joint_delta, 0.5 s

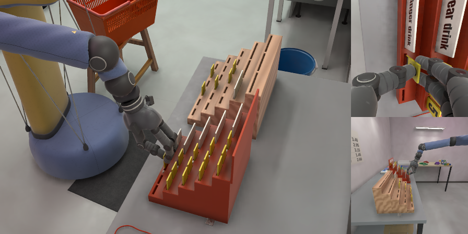R joints 99 85 -110 90 -57 -5 105, 702 -802 79, 38 -7 -92, 91 -17 39, 0, tips 0 -1 172, 15 19 180, -15 19 180. Torso joints 735. Base. Camera 938 -1644 1054, -16 71 -69, 98 18 -4

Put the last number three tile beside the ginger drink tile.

R490497497498512497497500t500506497i500493498m500492498 B500500500
